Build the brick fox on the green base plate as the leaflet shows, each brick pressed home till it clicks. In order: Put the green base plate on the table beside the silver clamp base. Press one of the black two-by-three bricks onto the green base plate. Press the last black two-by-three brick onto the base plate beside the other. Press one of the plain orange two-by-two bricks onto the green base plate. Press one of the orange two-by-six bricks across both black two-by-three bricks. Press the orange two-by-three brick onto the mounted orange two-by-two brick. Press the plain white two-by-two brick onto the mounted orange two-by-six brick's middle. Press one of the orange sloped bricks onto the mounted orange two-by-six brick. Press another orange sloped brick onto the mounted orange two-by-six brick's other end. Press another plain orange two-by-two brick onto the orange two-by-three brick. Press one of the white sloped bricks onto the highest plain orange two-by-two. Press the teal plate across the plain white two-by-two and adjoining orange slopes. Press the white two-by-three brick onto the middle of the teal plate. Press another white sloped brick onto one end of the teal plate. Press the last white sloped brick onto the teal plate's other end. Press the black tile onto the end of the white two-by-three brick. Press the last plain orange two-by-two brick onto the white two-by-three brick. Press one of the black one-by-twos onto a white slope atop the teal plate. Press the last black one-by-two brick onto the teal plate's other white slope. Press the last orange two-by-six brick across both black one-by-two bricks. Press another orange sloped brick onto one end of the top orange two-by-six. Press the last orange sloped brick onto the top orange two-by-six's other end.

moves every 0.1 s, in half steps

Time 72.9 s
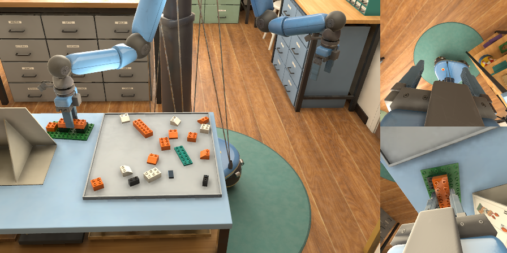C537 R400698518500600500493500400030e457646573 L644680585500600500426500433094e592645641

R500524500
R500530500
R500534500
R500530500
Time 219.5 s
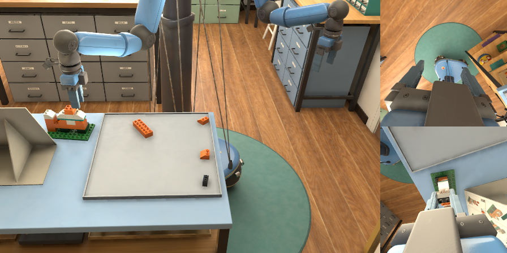C537 R409676518500600500493500400030e462638574 L644669585500600500426500433094e592635641

R500512500
R502520499
R500520500
R498516501
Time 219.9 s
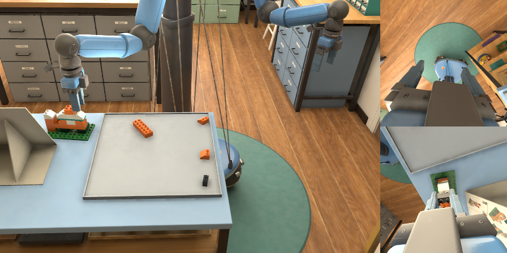C537 R409679518500600500493500400030e462638575 L644669585500600500426500433094e592635641

R498514501
R497512499
R497510499
R500512500
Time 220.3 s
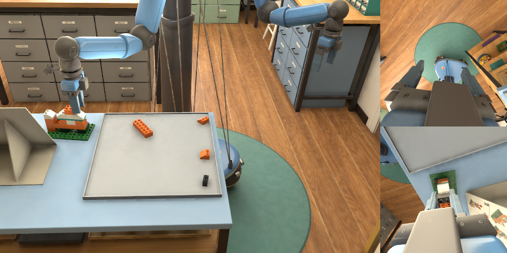C537 R409682517500600500493500400030e463638575 L644669585500600500426500433094e592635641

R500514500
R500516500
R500516500
hold
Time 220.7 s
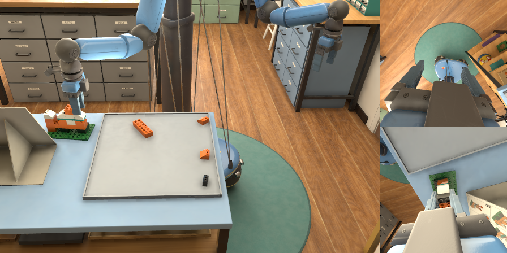C537 R409683518499600500493500400030e463638575 L644669585500600500426500433094e592635641

R500514500
hold
R500510500
R500506500
R500504500
hold
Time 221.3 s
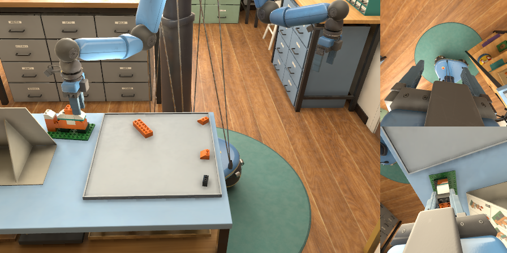C537 R409683518500600500493500400030e463639575 L644669585500600500426500433094e592635641

hold
R500504500500500500510
R500504500500500500509
hold
hold
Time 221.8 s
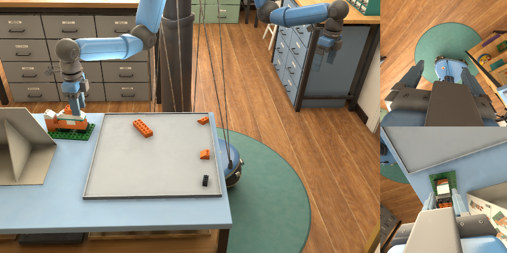C537 R409683518499600500493500400039e463639575 L644669585500600500426500433094e592635641

R500500500
R500482500
R503464498500500500508
R518456488
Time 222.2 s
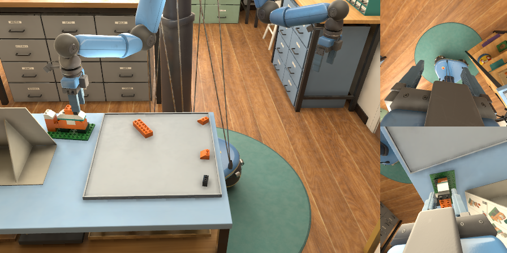C537 R410678517499600500493500400039e463638575 L644669585500600500426500433094e592635641

R541460474500502500500
R564476463
R582492453501502497500
R590500448501502497500
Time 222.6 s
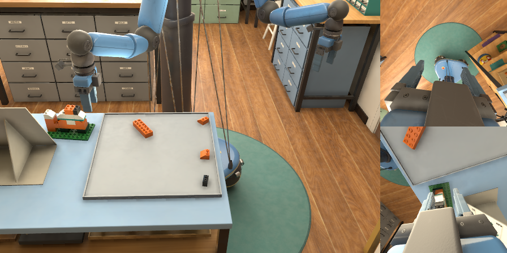C537 R425673508500600500491500400047e466638572 L644669585500600500426500433094e592635641

R592502446500502500500
R592502446500504500500
R591500445
R591496445499502498500
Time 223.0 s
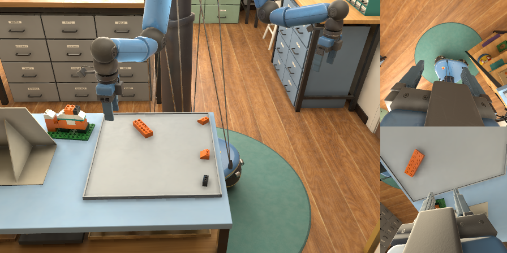C537 R445672496500600500489500401047e472638568 L644669585500600500426500433094e592635641

R592494446499504498500
R592492446
R592492446500502500500
R592494446500504500500
